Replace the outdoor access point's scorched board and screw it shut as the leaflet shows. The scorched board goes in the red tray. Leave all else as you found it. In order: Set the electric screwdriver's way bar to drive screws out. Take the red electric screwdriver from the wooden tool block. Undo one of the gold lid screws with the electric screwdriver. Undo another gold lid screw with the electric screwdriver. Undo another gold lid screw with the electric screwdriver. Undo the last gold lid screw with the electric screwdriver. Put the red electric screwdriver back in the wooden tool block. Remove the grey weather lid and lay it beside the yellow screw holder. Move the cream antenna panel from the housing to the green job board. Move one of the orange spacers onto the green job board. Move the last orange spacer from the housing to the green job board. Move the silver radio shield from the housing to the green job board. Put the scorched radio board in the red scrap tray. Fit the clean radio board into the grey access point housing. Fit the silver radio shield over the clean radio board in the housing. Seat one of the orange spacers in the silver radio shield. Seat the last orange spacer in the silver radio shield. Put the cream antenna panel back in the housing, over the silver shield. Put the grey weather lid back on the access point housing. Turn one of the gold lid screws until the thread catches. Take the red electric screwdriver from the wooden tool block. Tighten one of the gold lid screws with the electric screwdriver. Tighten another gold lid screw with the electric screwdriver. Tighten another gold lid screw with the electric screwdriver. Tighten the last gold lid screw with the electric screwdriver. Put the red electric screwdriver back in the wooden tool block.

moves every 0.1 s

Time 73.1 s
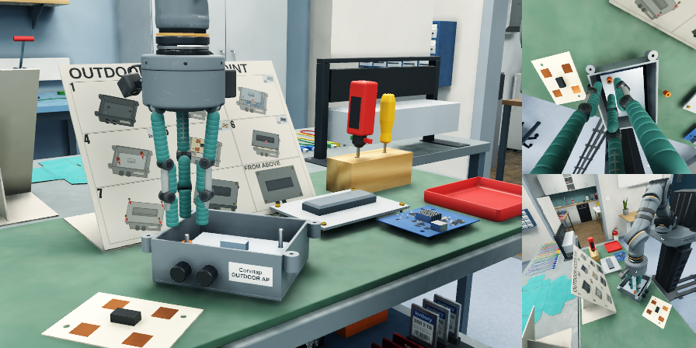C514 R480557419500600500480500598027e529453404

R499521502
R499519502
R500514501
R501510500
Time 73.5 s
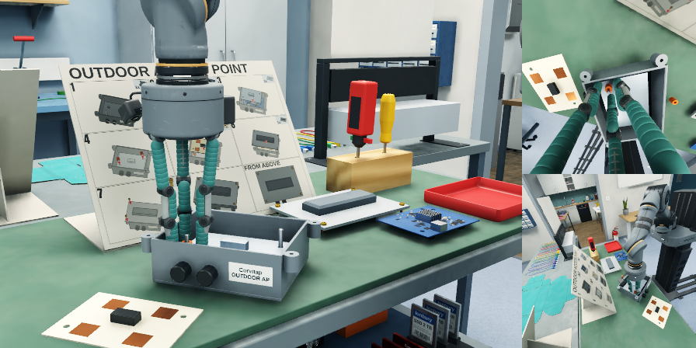C514 R480565420500600500480500598027e526457406

R500505500501499501500
hold
R500500500500500500500
R500500500500500500480
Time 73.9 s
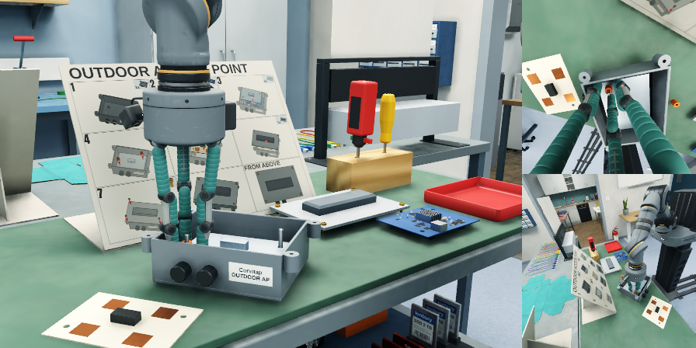C514 R480566420500600500479500598027e526457405

R500500500500500500500
hold
hold
hold
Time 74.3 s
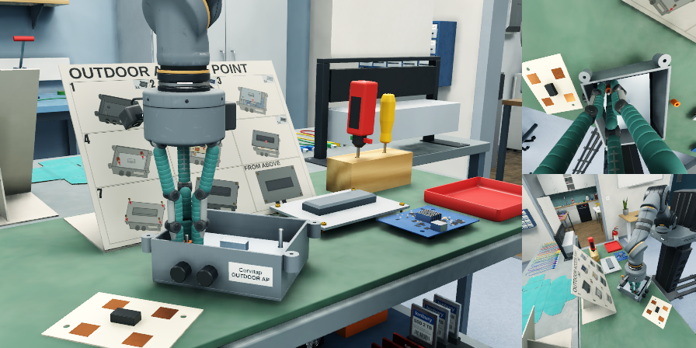C514 R480566419500600500479500598013e526457405

hold
hold
hold
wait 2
R500489500
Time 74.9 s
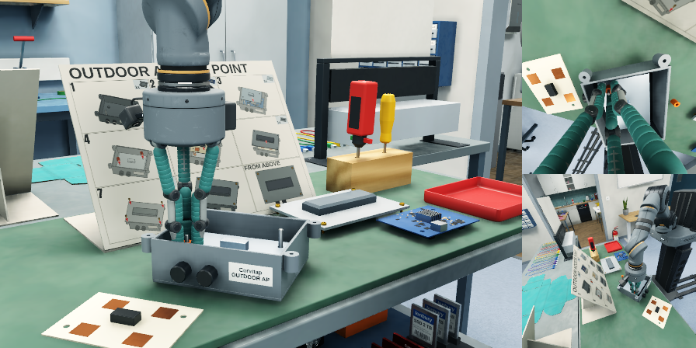C514 R480566420500600500479500598012e526457405

R500478500
R500473500
R501473502
R507476511
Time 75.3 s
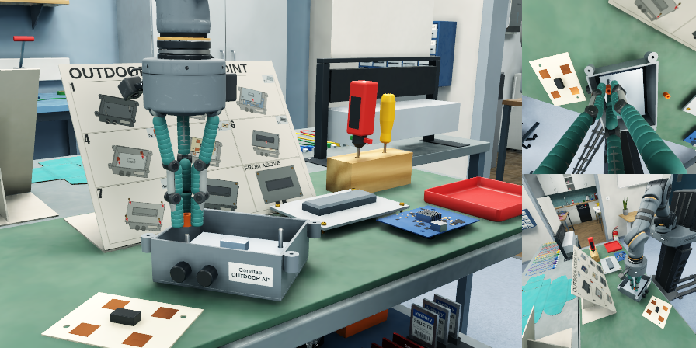C514 R480556420499600500479499598012e530452405

R514481523
R521491535
R524500542
R525504544
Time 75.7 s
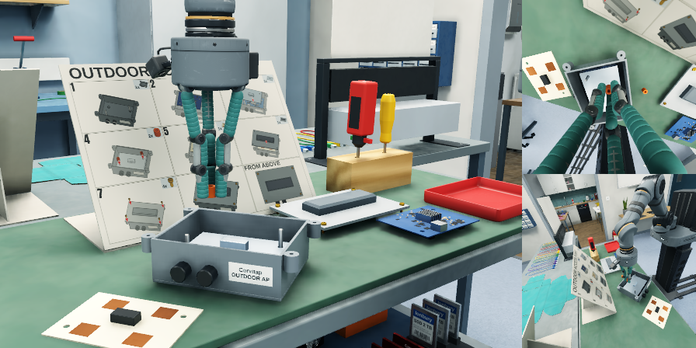C514 R489551434499600500479500598012e536448413

R525505542
R524511539
R521519534
R513529522
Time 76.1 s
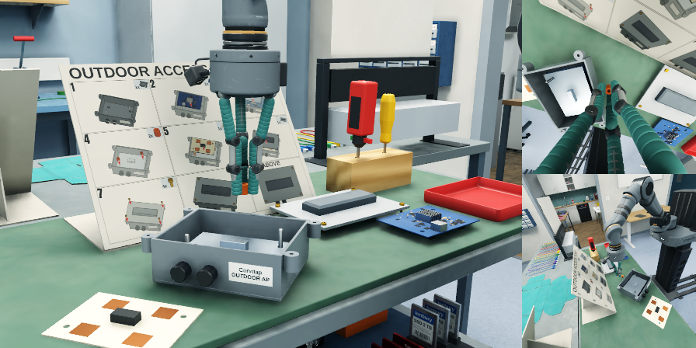C514 R499556450500600500479500598012e540449424

R506536511
R502535503
R500530500
R500522500
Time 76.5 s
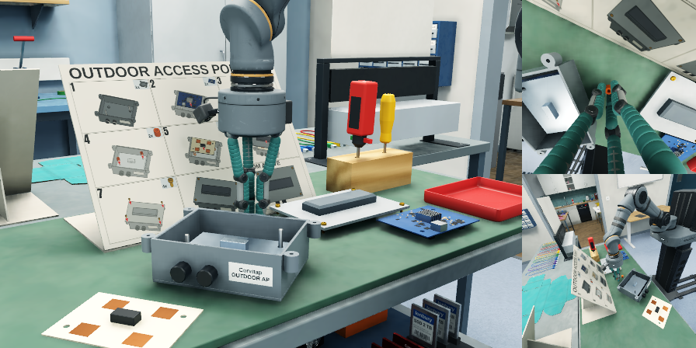C514 R501571453500600500479500598012e536456429

R500514500
R500507500
hold
hold
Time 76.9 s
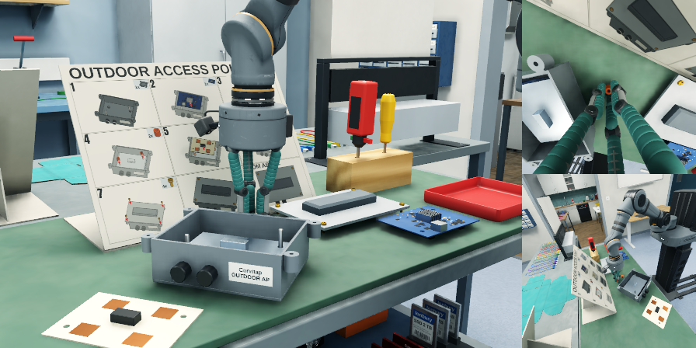C514 R501574453500600500479500598012e535458430

R500501500500501500515
hold
hold
R500500499
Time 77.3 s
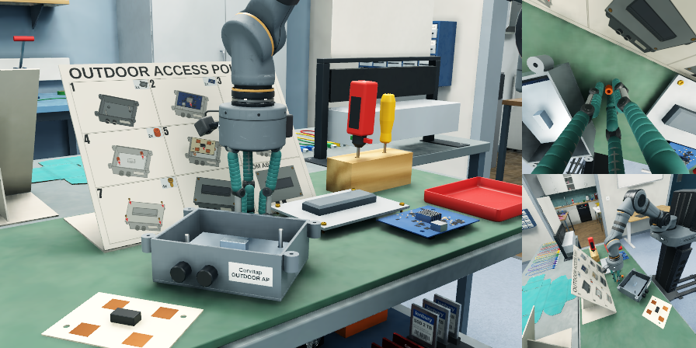C514 R501574453499600500480500598025e535458430

hold
hold
R500492499
R500477499
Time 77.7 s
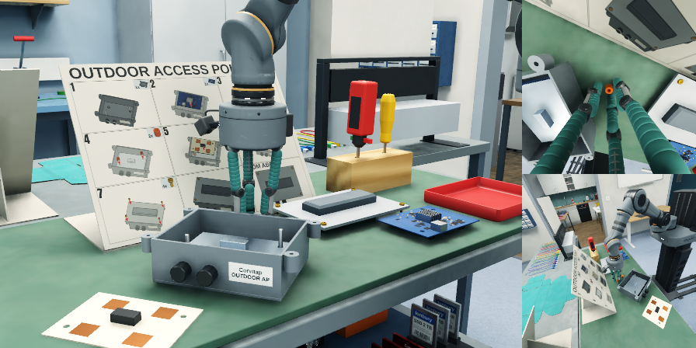C514 R501573453500600500480500598027e535457429

R499461499
R500451497
R499458484500499499507
R497476464
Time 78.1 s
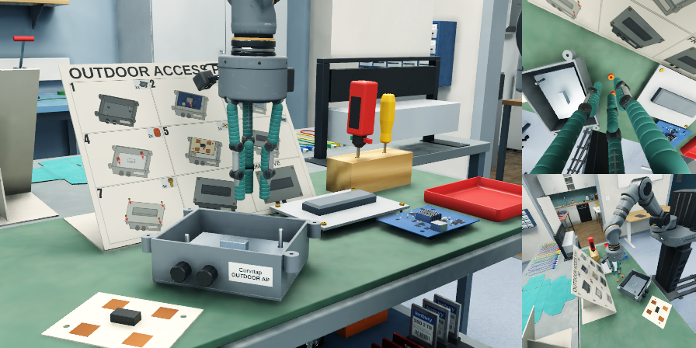C514 R501555450499600500480499598029e542447423

R496493450
R496502445
R496505450
R497504461499501500500
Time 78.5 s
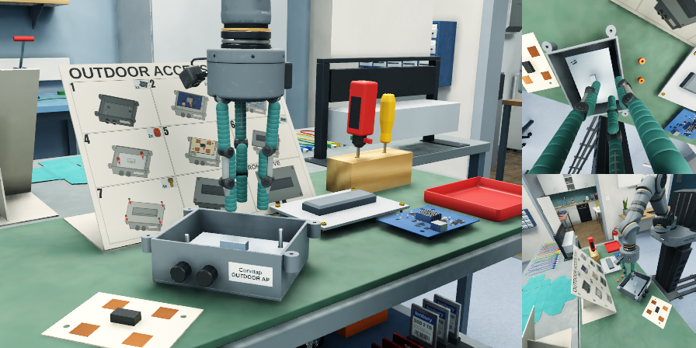C514 R499554428500600501479499598034e540443409

R498503475
R499502489
hold
hold
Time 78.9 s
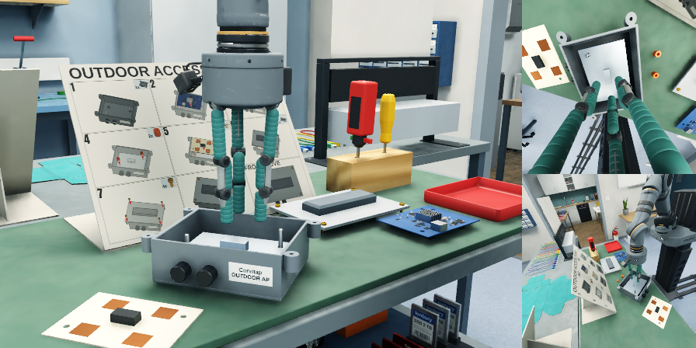C514 R498555421500600500480500598034e540442405

hold
R500509500
R500519500500499500500
R500521500
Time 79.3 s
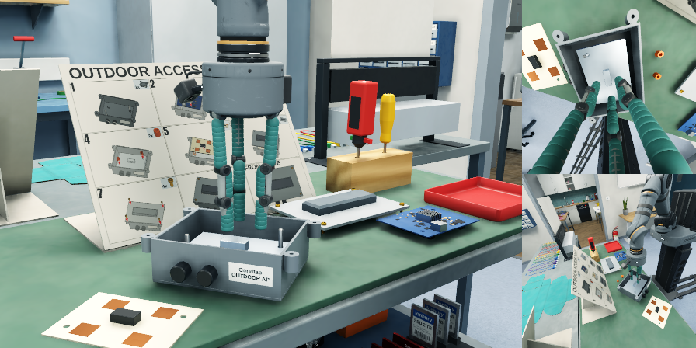C514 R498559421500600500480500598034e538444406

R500518500
R500514500500500500500
R500510500
R500505500
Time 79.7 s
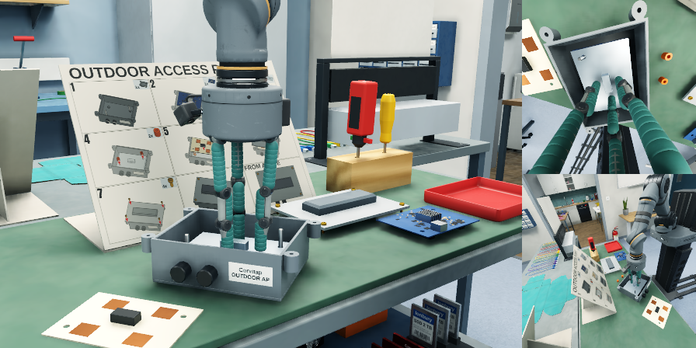C514 R498566421500600500479500598034e534448407

hold
hold
R500500500500500500475
hold
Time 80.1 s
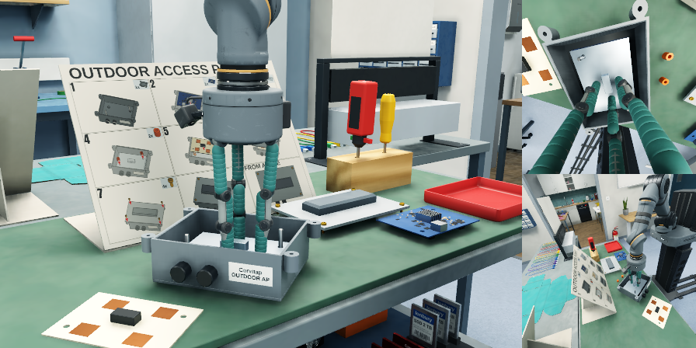C514 R498566421500600500479500598034e534448407

hold
hold
hold
hold
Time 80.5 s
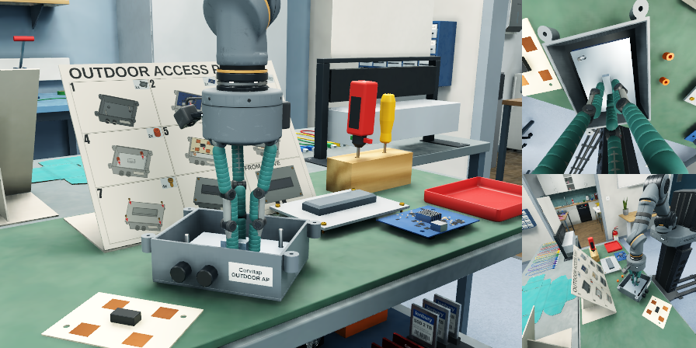C514 R498566421500600500479500598017e534448407

hold
hold
hold
hold
R500488500
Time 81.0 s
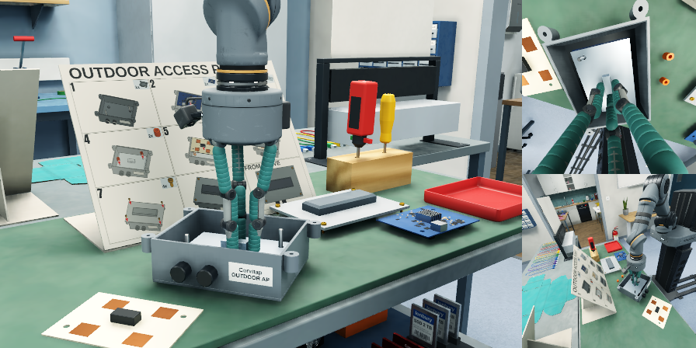C514 R498566421500600500479500598017e534448407

R500477500
R501473500
R501473500
R502471501
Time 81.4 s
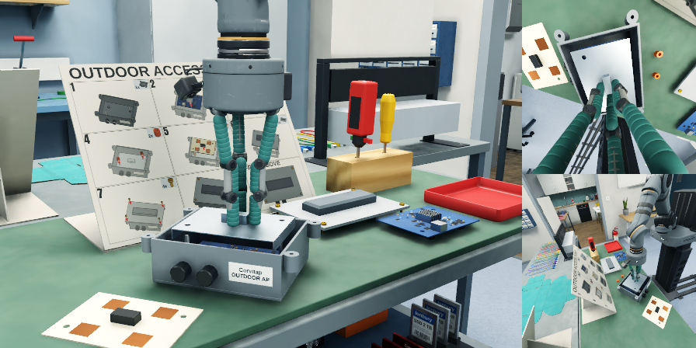C514 R498555421500600500479500598017e540442405

R507472502500501500500
R520481506500508500500
R532492511500514499500
R539499513500517499500
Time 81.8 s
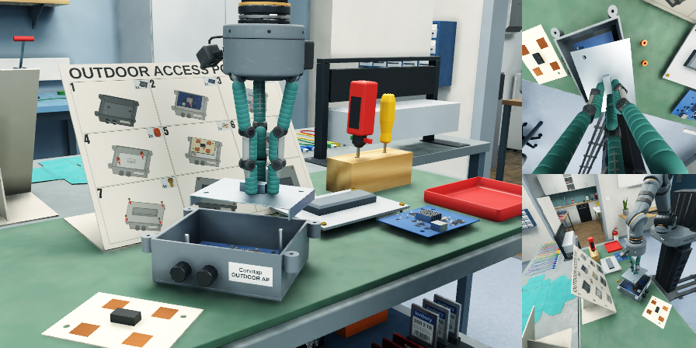C514 R506547424499600500490500600017e549436404

R542502513500518499500
R543503513500518499500
R543502514500517499500
R542502514500517499500e524492508
